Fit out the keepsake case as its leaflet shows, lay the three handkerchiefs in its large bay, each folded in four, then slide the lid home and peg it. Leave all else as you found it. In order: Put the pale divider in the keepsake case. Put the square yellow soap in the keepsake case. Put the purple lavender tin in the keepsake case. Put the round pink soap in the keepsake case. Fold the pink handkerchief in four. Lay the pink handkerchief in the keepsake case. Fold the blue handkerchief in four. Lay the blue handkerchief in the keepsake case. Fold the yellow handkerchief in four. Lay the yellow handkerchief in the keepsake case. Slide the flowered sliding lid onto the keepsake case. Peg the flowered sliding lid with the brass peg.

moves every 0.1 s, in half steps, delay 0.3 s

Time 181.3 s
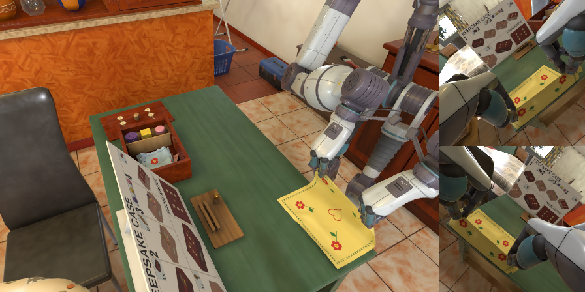C542 R574650387512599510418516446000t520550654i525567656m509556579e579639502 L593651346514599506594485532000t522454654i525435655m509444579e719622368

R436552471512502479500e413434477 L441548473507500477500
R454548480509502484500e440452485 L460544480503500482500
R470540489505502491500e471476492 L477536487
R483528495e494494500 L489526495499500498500
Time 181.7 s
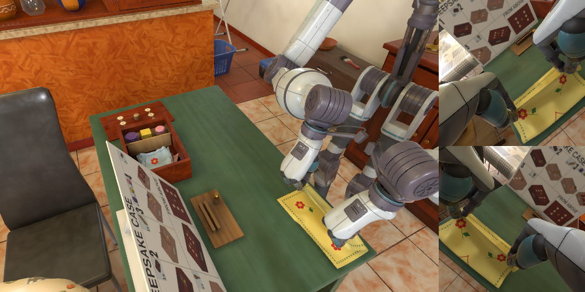C542 R557656379528593522422536448000t520551654i525567656m509556579e558626492 L577657338534593513588464530000t522454654i525435655m509444579e691621360

R494516498 L497512497
R499506502
hold
R499504502500500500500
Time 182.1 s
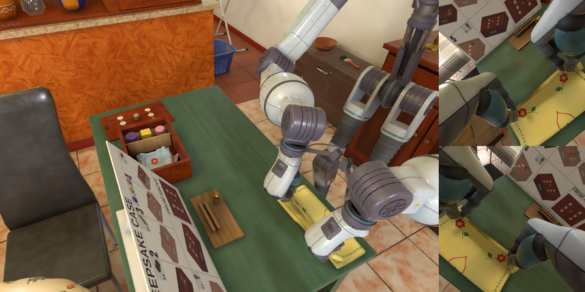C542 R551664375536589527425545451000t520551654i525567656m509556579e551619489 L571665335542590515585456529000t522454654i525435655m509444579e679620359

hold
R500500500
Rt502508497i501492497m500499502 Lt500494498i501507498m500500502
Rt501490500i498510501m500499507 Lt499508500i498490501m500501507
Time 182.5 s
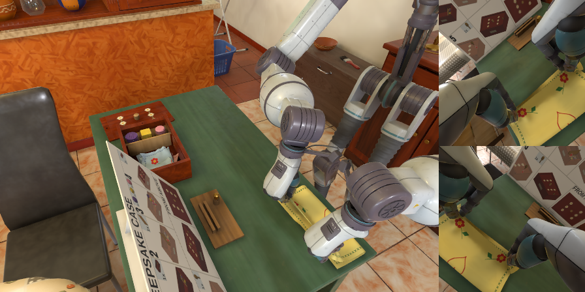C542 R551664376536590526425544451000t520551654i525567656m509556579e551620490 L571665335542590514585456529000t522454654i525435655m509444579e680620359

Rt501475499i497524499m500497510 Lt499521500i496474501m500501511
Rt502475499i497529500m500499510 Lt500524500i496470500m500500507
Rt501479499i498521498m500500507 Lm499500507
Rt500490499m500500503 Lt500507499i499490498
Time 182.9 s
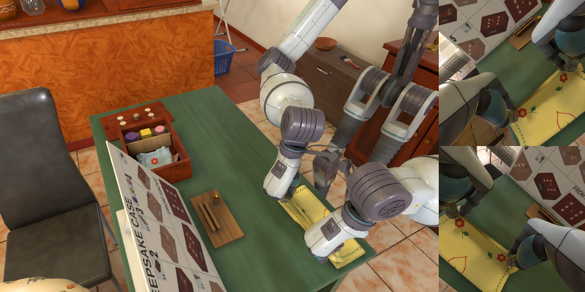C542 R551664376536590526425544451000t520548654i525566655m509555581e551620490 L571665335541590514585456529000t522455654i525435655m509445581e680620359

Rm500501502
Lm500500501
hold
hold
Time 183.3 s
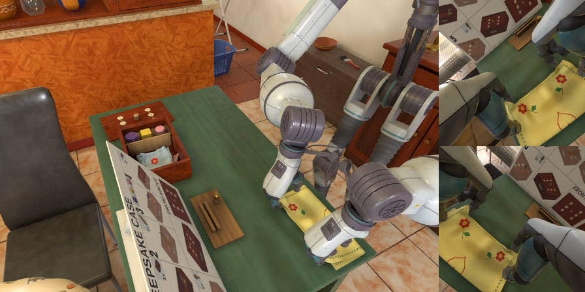C542 R551664376536590526425544451032t522522653i522594655m509554592e551620490 L571665335541590514585456529032t521478653i521406655m508446592e680620359

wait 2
R495500496497500503500 L494500498499500504500
R489500495493500508500 L487500494497500512500
R479500492487500517500 L478500489494500521500
R472500488483500524500 L471500483491500531500
R470490487477500531500 L473488484488502540500
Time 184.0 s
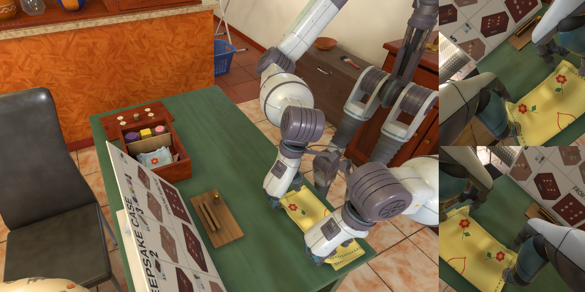C542 R550664375535590526425543450034t522521653i522595655m509555593e551620490 L570665335541590514585457529033t521478653i521405655m508446593e680621359

R476476491473500536500 L482472489485506546500
R472466525476500533500e481502565 L510466493489526538500
R466464567483500524500e471496594 L538476498494554521500
R454470603490500514500e466492617 L557490498498572506500
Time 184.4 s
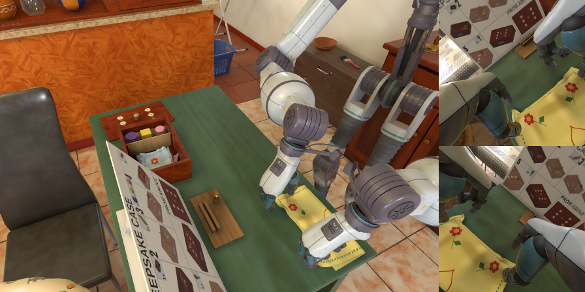C542 R545664373521597515419526447034t522521653i522595655m509555593e550620494 L564665332523597509592476531033t521478653i521405655m508446593e685623362

R448478616e470486625 L558498500501578498500
R445482619499500502500e472478625 L561500499501578496500
R447482620499500502500e477472624 L561500499503578497500
R452484609499500502500e481470615 L556504500504572495500
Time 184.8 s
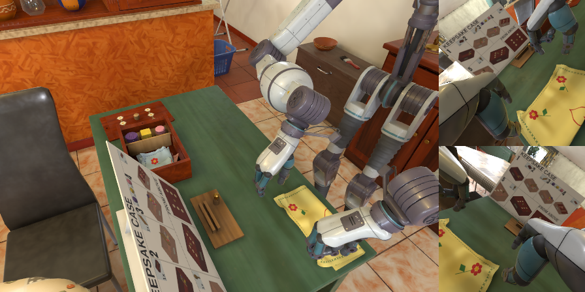C542 R537657383503600502417504445034t522521653i522595655m509555593e545620511 L569660331507600499600493501033t521478653i521405655m508446593e699619358

R460488597499500502500e486470600 L549510502504564495500
R467488570e489474574 L535516500501546496500
R478494546e494482548 L523526498501530496500
R488496521e496490522 L511520499501516496500
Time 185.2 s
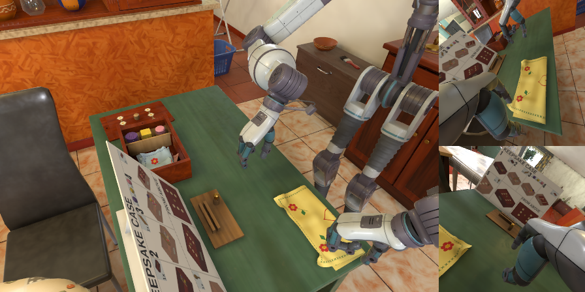C542 R526654406501600501417501444034t522521653i522595655m509555593e541615536 L581660331508600494587491451033t521478653i521405655m508446593e704610350

hold
L502504501
hold
hold
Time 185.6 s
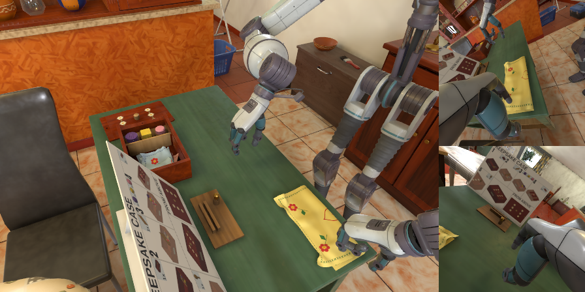C542 R521652416500600500417500445034t522521653i522595655m509555593e539611547 L586664331508599493572489432033t521478653i521405655m508446593e703608348

L496510505
L491522510501500502500
L493530508
L497528503
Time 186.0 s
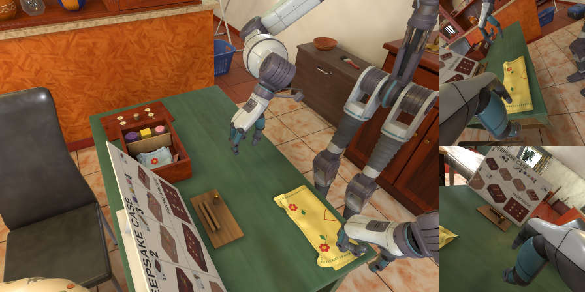C542 R521652417500600501417501445034t522521653i522595655m509555593e539611547 L586664331508599493572489431033t521478653i521405655m508446593e703608348

L500516500
hold
hold
L500504500
